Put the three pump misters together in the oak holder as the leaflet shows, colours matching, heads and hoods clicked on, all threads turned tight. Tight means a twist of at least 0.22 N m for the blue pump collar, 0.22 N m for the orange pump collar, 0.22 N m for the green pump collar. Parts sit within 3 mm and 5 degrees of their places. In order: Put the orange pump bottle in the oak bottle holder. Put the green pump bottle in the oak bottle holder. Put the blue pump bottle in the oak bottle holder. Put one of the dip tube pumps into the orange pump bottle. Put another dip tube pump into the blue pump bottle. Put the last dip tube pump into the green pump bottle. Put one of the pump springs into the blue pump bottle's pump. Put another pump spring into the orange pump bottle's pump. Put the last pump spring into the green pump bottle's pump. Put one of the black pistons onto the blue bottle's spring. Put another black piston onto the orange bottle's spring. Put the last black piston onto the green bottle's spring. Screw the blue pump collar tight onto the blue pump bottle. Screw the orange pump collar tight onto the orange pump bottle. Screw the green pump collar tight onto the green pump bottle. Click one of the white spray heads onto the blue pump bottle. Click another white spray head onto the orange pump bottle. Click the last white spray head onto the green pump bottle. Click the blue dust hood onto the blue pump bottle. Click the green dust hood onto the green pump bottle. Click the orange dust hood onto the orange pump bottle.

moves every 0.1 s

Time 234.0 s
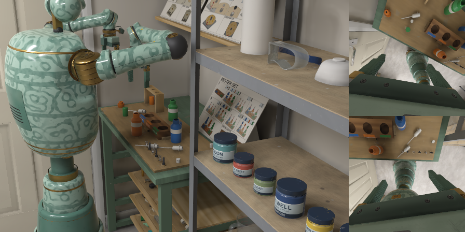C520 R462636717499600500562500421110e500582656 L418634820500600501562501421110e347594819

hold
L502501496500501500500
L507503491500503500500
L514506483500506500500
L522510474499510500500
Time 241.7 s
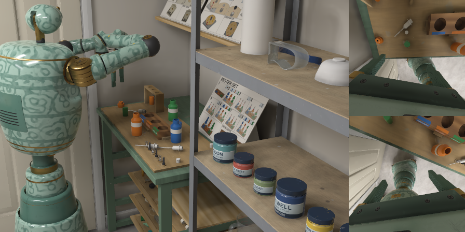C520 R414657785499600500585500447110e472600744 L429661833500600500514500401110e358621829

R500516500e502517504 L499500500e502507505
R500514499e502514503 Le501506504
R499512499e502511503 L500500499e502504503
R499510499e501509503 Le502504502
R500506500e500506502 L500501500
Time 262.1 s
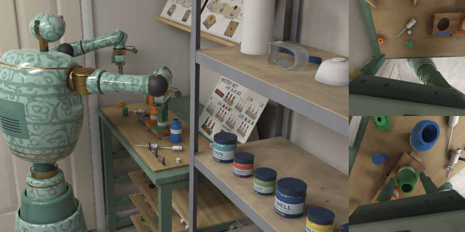C520 R486692762500600500470500404066e481629691 L427662838500600500514500401110e356625833

R506460491 L488500527
R514467482500500500508 L490500523
R523483472 L493499516
R528499465 L496499509
R526508468
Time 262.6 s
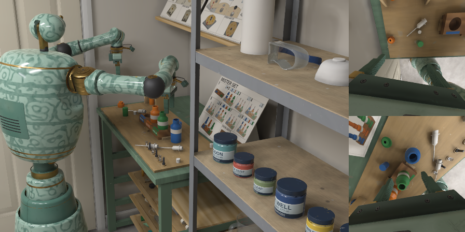C520 R496679751500600501470501404074e478628681 L422662849500600500514500401110e353625836

R520510475 L499500501
R512510485
R505509493
R501505497
hold
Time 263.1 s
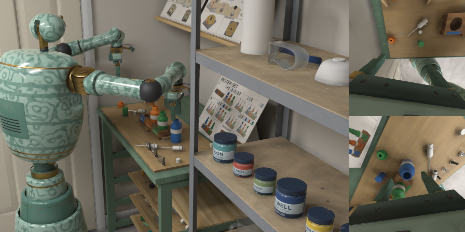C520 R502684743500600500470500404074e475630676 L422662850500600500514500401110e353625836

hold
hold
R500505500
R500513500
R499522500
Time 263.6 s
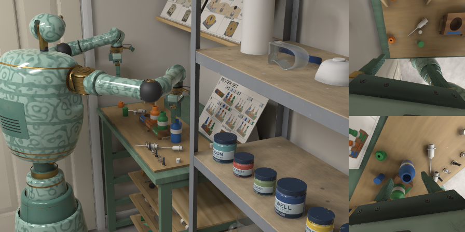C520 R502688743500600500470500404074e476630676 L422662850500600500514500401110e353625836

R499528500
R500528500
R500524500
R499516500
R500509500
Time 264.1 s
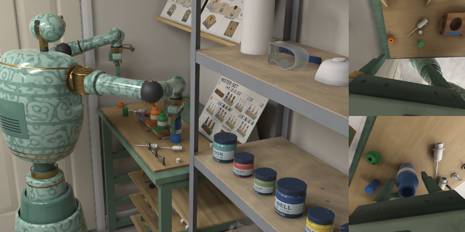C520 R502701743500600500471500404074e476631678 L422662850500600500514500401110e353625836

R500504500
hold
hold
R499499499500500500472
hold
hold
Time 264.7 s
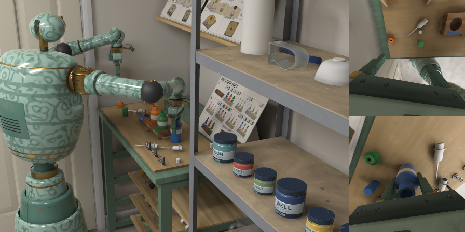C520 R502702743500600500471500404050e476631678 L422662850500600500514500401110e353625836

hold
hold
R500500500500500500494
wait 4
R500492500
R499482500
R498468502
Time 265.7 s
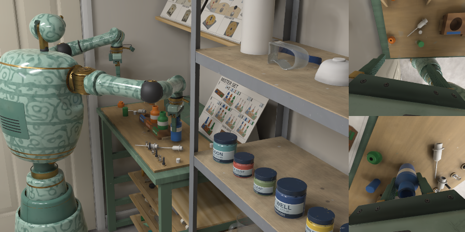C520 R502698743500600500470500404050e476631677 L422662850500600500514500401110e353625836

R497457505
R494451510
R491450516
R487453523
R483457528e510484527 Le501500500
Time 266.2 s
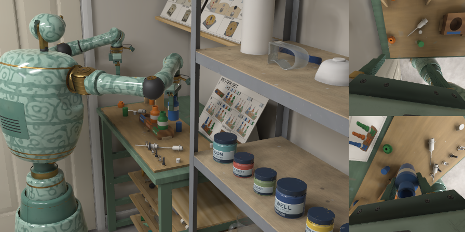C520 R499675749500600501470501405050e478628682 L422662850500600500514500401110e353625836

R481463534
R479468538
R477476541
R475481544500500500500
R475486545
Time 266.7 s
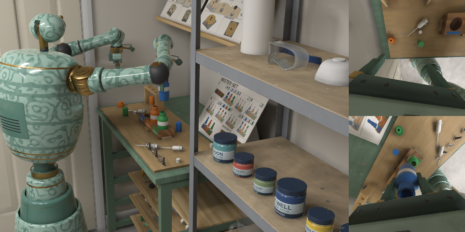C520 R486657773500600500470500405050e483618703 L422662850500600500514500401110e353625836

R474492546
R474502546
R476512544
R479525538
R482536532
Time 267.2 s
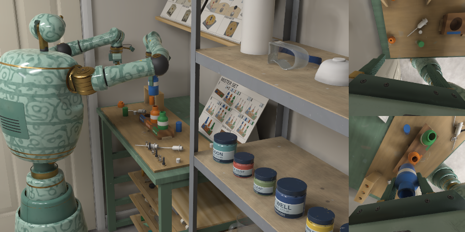C520 R473661797500600499470499405050e482617727 L422662850500600500514500401110e353625836

R487544523
R492548515
R496544508
R498537503
R499526500
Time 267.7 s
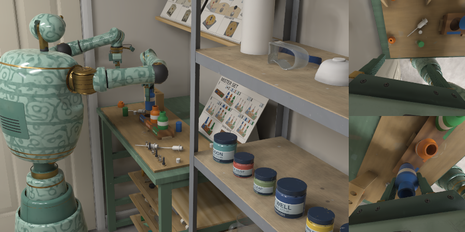C520 R469685805500600500470500405050e481628734 L422662850500600500514500401110e353625836

R499516500
R500507500
hold
hold
hold
R499499500
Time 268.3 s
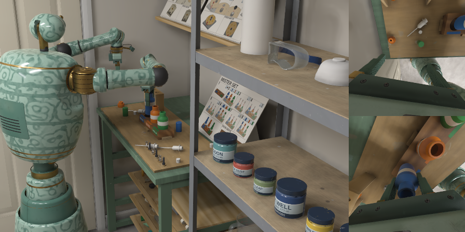C520 R469689805500600500470500405050e481631734 L422662850500600500514500401110e353625836

R497500502
R496501503
R497502502
R499503501
R500504500
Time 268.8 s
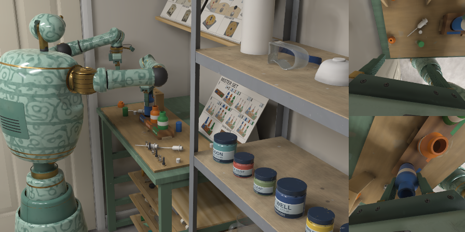C520 R468690806500600500470500404050e481631736 L422662850500600500514500401110e353625836

R500504499
R499504499
R499504500
R500504500500500501500
R500505500
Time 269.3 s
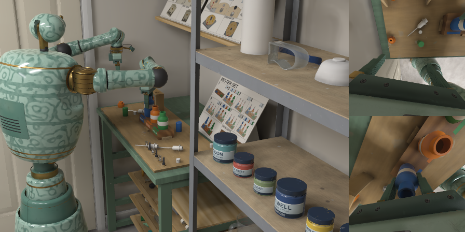C520 R468693806500600500470500405050e481633736 L422662850500600500514500401110e353625836

R500505499
R499504499
R499504500
R499504500
R500504500
